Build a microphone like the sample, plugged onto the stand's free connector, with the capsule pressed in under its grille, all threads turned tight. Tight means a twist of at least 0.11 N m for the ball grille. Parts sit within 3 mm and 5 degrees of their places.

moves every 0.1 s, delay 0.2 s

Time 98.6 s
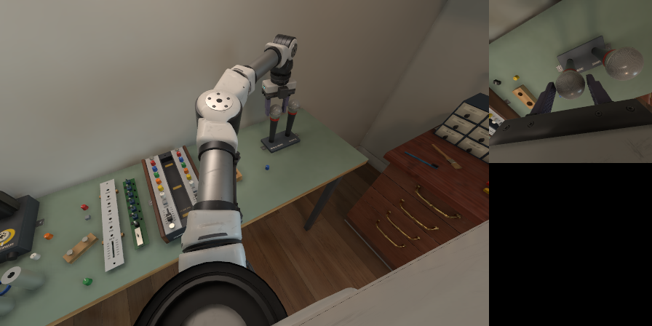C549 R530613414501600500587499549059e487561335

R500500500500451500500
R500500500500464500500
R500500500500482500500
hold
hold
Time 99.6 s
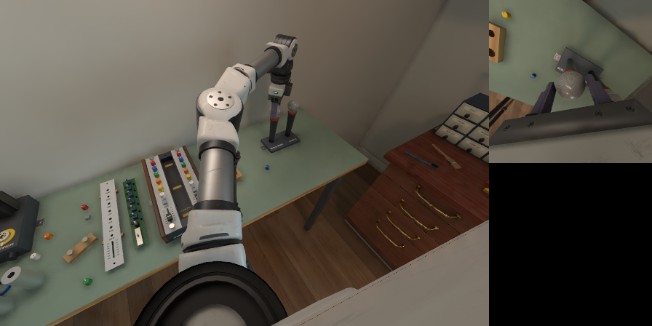C549 R530613414500600501533499594050e488560335

hold
R500500499500509500500
R500500499500525500494
R500500499500541500500
R500500499500552500500
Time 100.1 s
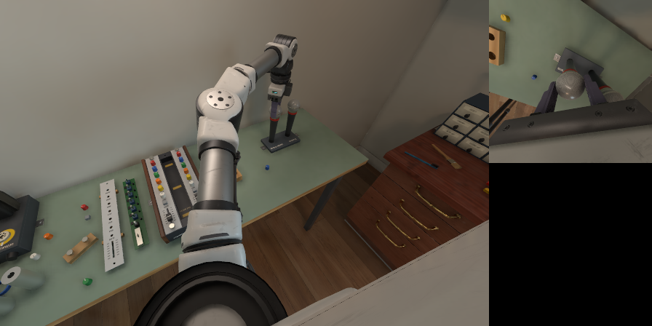C549 R530613414500600501547499588050e487560335

R500500499500557501500
R500500499500558501500
R500500499500559500500
R500500499500559500500
R500500499500559501500
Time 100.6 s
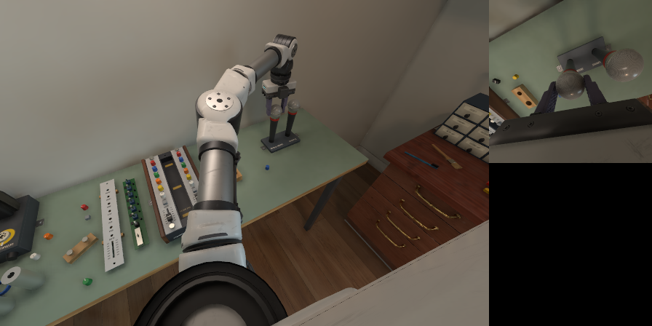C549 R530613414501600500599499512049e487561335

R500500499500558501500
R500500499500558501500
R500500499500559501500
R500500499500559501500
R500500499501559501500
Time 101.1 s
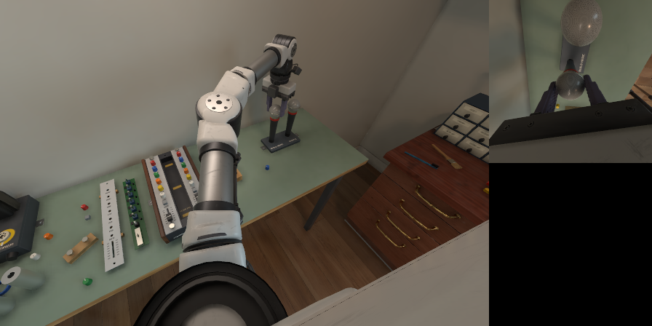C549 R530613414501600500562499421049e488562335

R500500499501559501500
R500500499501559501500
R500500499500558501500
R500500499500558501500
R501500499500559500500
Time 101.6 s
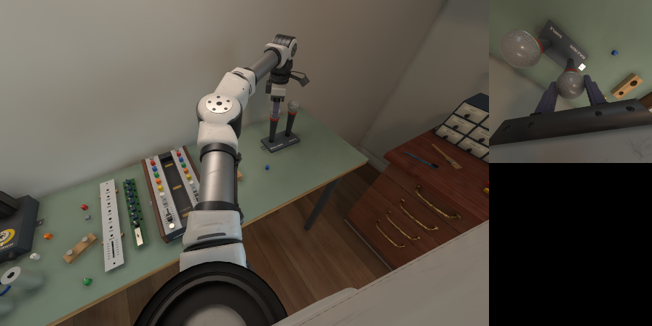C549 R530613414500600500465500406049e488563335

R501500499500559500500
R500500499501559500500
R500500499501559500500
R500500499500556500500
R500500499500550500500
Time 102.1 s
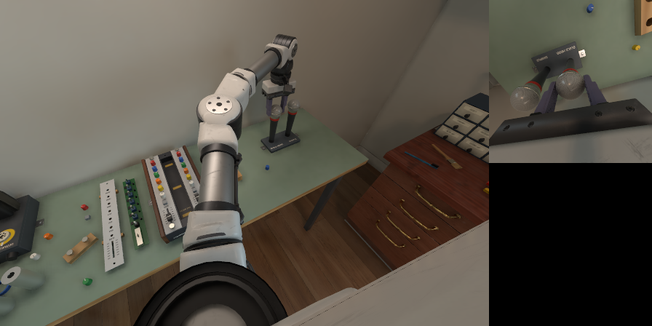C549 R530613414500600500400500492049e487563335

R500500499500537500500
R500500499500519500500
hold
hold
R500500499500500500510
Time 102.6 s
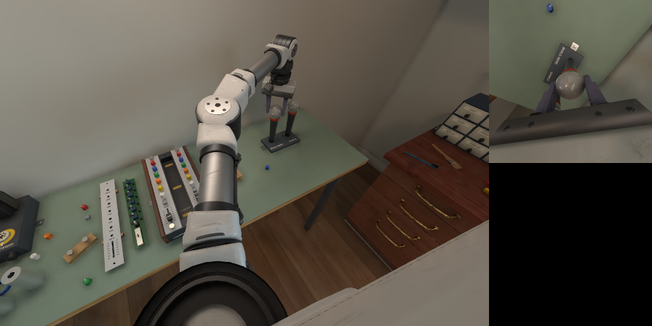C549 R530613414500600501406500533049e487564335

hold
hold
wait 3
R500500500499497500500
R500500500499483500500
R500500500500466500500
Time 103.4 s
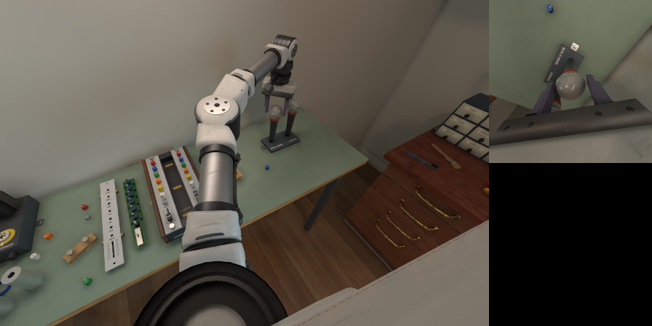C549 R530613414500600500405500532059e487564335

R500500500500453500500
R500500500500446500500
R500500500500443500500
R500500500500442500500
R500500500500442499500
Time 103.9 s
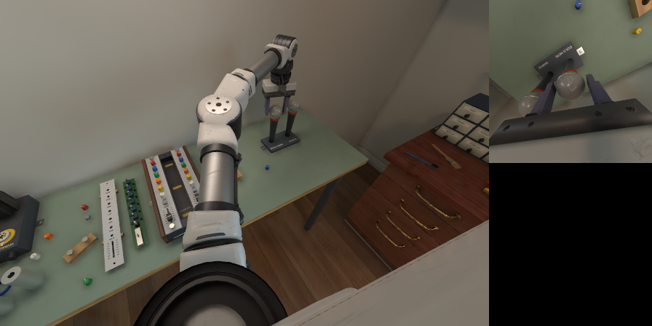C549 R530613414500600500407500464059e488563335

R500500500500442499500
R500500500500442499500
R500500500500442500500
R500500500499442500500
R500500500500442499500
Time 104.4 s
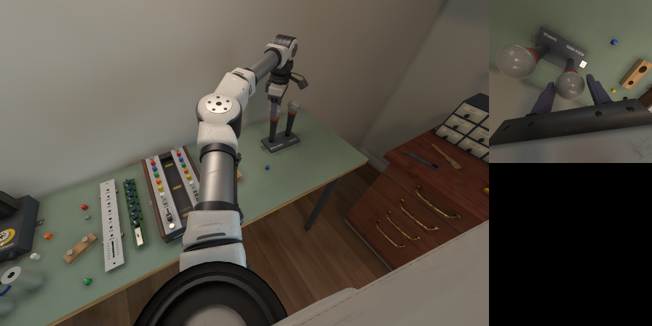C549 R530613414500600500493500400059e488563335

R500500500500442499500
R500500500500442500500
R500499500500442500500
R501499500500442500500
R500500500500442499500
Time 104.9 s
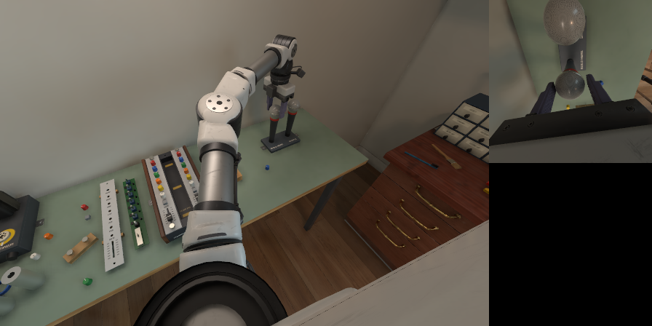C549 R530613414500600500575500434059e488562335

R500500500500442499500
R499500500500442500500
R500500500500442500500
R500500500500442499500
R500500500500443499500
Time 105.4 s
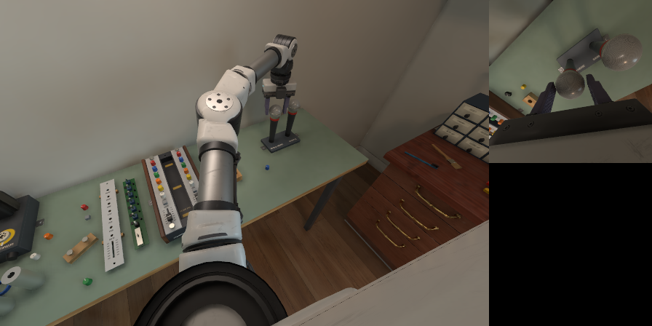C549 R530613414500600500592500540059e488561335

R500500500499448500500
R501500500499456500500
R500500500500473500500
hold
hold
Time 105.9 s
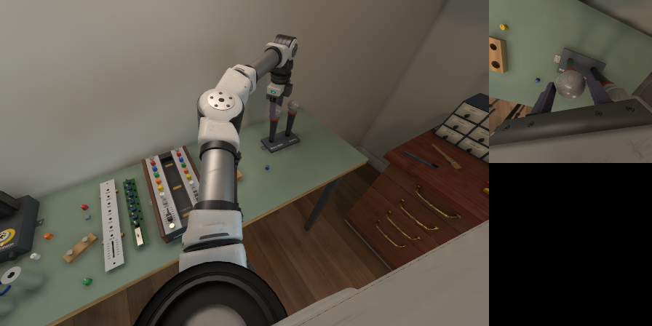C549 R530613414500600500537500593059e488560335

R500500500500500500484
hold
hold
hold
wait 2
R500500499500503500500
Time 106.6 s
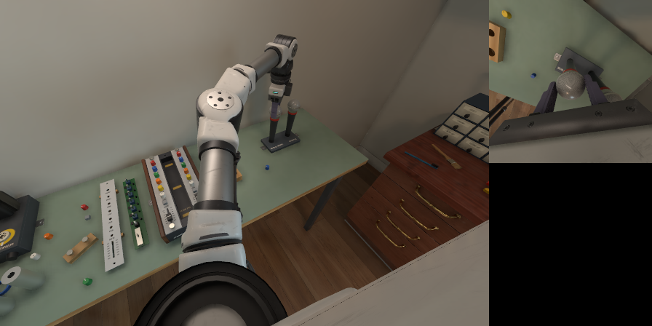C549 R530613414500600500533500594050e488560335

R500500499500517500493
R500500499500533500504
R500500499500547500500
R500500499500554500500
R500500499500557501500
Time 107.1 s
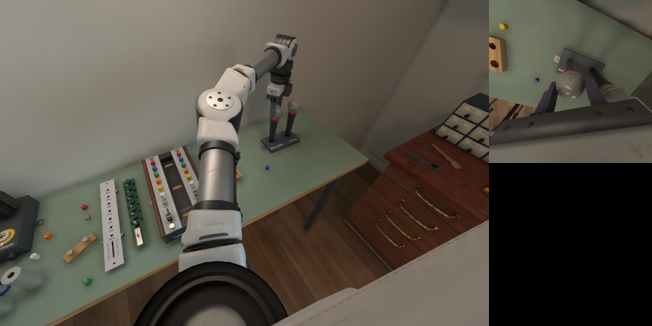C549 R530613414500600500560500580049e487560335

R500500499500558501500
R500500499500558500500
R500500499500558500500
R500500499500558501500
R500500499500558501500
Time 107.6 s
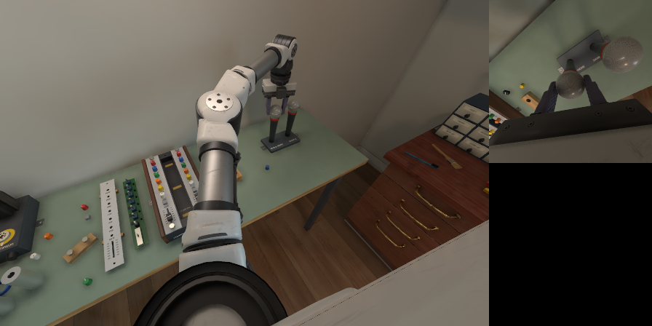C549 R530613414501600500600499493049e487562335

R500500499500558501500
R500500499500558501500
R500500499500558501500
R500500499501558501500
R500500499501558501500
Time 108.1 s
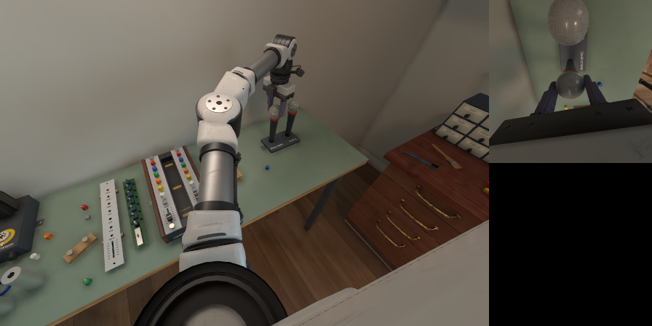C549 R530613414501600499538499407049e488562335

R500500499501558501500
R501500499500558501500
R501500499500557501500
R501500499500551500500
R500500499500544500500
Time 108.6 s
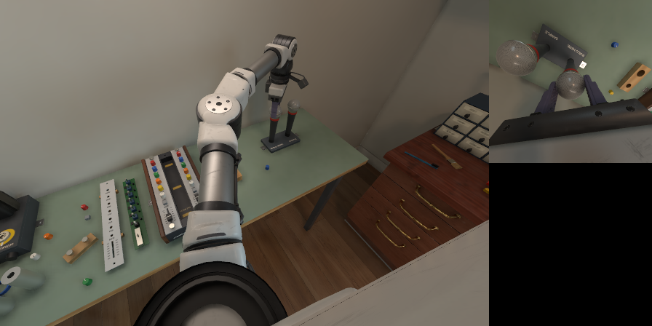C549 R530613414500600500450500413049e488563335

R500500499500535500500
R500500499500527500500
R500500499500521500500
R500500500500517500500
R500500500500511500500
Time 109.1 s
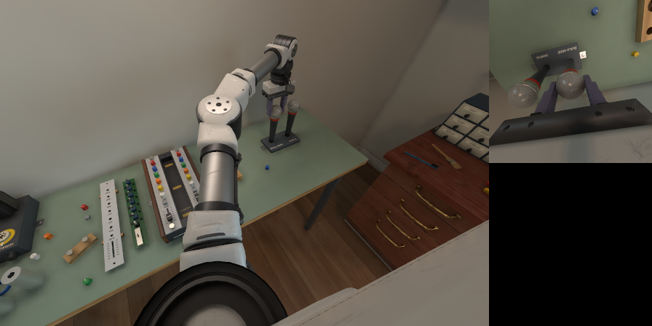C549 R530613414500600500409500460050e487563335

hold
hold
R500500500500502500512
hold
hold
hold
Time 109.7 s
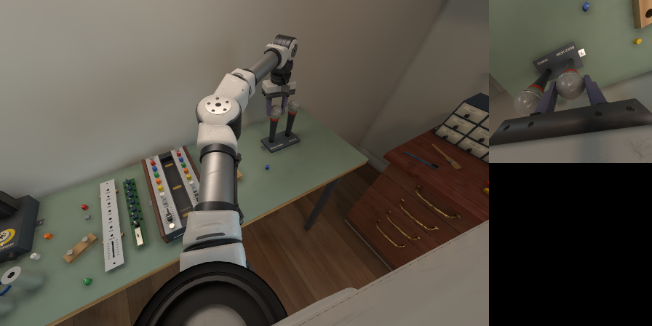C549 R530613414500600500404500471050e487564335

hold
hold
hold
hold
R500491500
R500481499
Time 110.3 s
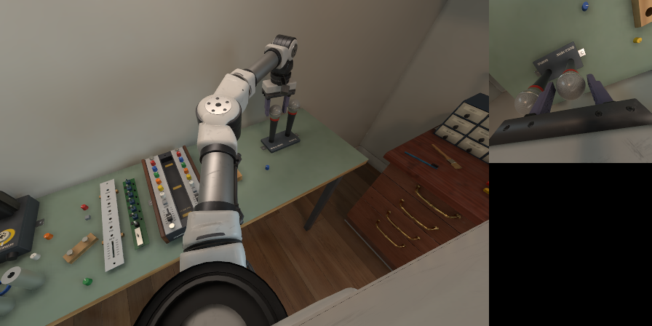C549 R530613414500600500404500472062e488564335

R500469497
R499463494
R497466483
R496475472
R495486471
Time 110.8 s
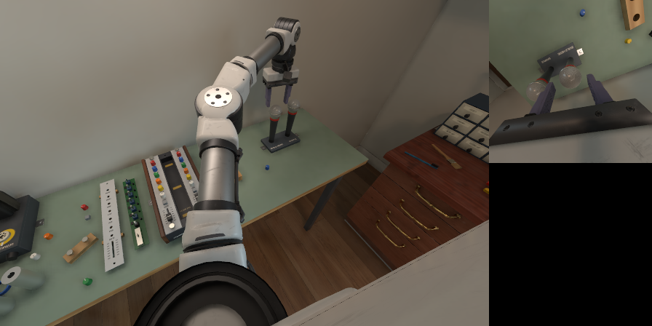C549 R530599411500600500404500472062e486556334

R497491478
R499497488
hold
hold
hold
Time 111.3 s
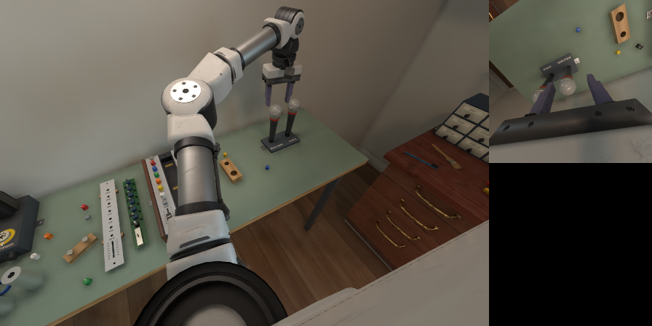C549 R529594402500600500404500472062e475553331

R500500500
hold
hold
hold
hold
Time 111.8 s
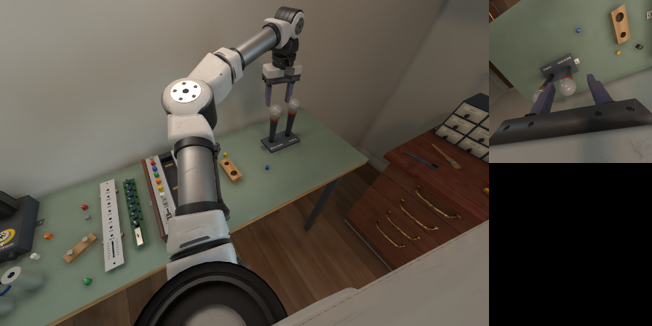C549 R529594402500600500404500472062e475553331

hold
hold
hold
hold
hold
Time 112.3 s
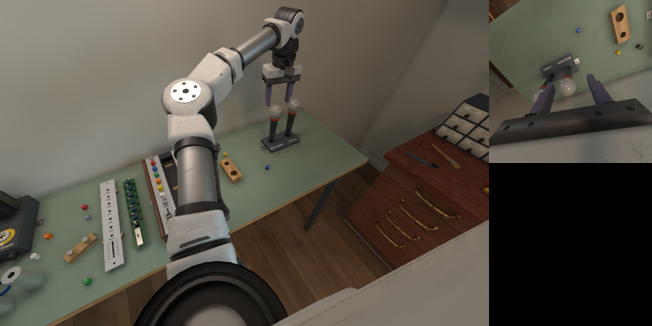C549 R529594402500600500404500472062e475553331

done
